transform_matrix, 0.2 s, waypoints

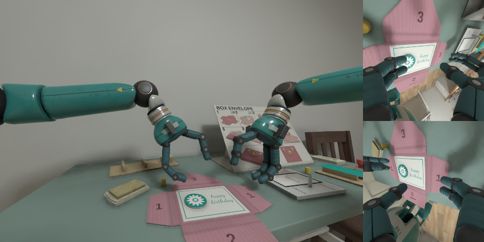R 535 -101 67, -21 51 -83, 29 -78 -55, 66, tips 0 -42 142, 12 41 143, -12 41 143. L 522 32 71, 3 -57 -82, 38 -75 54, 66, tips 0 42 141, 12 -41 142, -12 -41 142. Base. Head 9 0. Camera 186 14 190, 99 15 0, 15 -99 0
right matrix: 0.933 0.295 -0.205 0.535 0.359 -0.778 0.515 -0.101 -0.008 -0.554 -0.832 0.067; gripper: 0.066; thumb: 0.000 -0.042 0.142; index: 0.012 0.041 0.143; middle: -0.012 0.041 0.143
left matrix: 0.924 0.381 0.026 0.522 0.326 -0.752 -0.573 0.032 -0.199 0.539 -0.819 0.071; gripper: 0.066; thumb: 0.000 0.042 0.141; index: 0.012 -0.041 0.142; middle: -0.012 -0.041 0.142
base: 0.000 0.000 0.000
head: 0.155 0.001

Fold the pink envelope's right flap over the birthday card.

right matrix: 0.933 0.294 -0.205 0.535 0.359 -0.778 0.515 -0.102 -0.008 -0.554 -0.832 0.065; index: 0.012 0.042 0.143
left matrix: 0.925 0.380 0.027 0.523 0.324 -0.747 -0.580 0.033 -0.200 0.546 -0.814 0.071; middle: -0.012 -0.040 0.142
head: 0.153 0.002
